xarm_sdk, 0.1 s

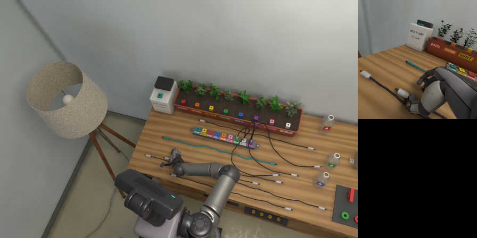R 417 161 832, -4 54 -84, 100 7 0, 14, tips 14 21 90, 14 58 91, 6 36 62, -8 34 55. Base. Camera -33 -305 2460, 38 27 -89, 33 -93 -15
arm.set_servo_cartesian([417.2, 161.4, 832.3, -179.9, -32.8, 94.0])
arm.set_gripper_position(148)
arm.move_thumb(13.7, 20.5, 90.4)
arm.move_index(14.2, 58.1, 91.1)
arm.move_middle(5.6, 36.3, 61.8)
arm.move_ring(-8.3, 33.9, 55.4)
base.move(0.0, 0.0, 0.0)

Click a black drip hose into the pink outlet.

arm.set_servo_cartesian([411.0, 176.7, 813.9, -179.9, -33.2, 93.7])
arm.set_gripper_position(62)
arm.move_thumb(13.7, 23.5, 89.4)
arm.move_index(14.2, 56.1, 90.1)
arm.move_middle(5.6, 36.2, 62.8)
arm.move_ring(-8.3, 32.9, 55.4)
base.move(0.0, -0.1, 0.0)
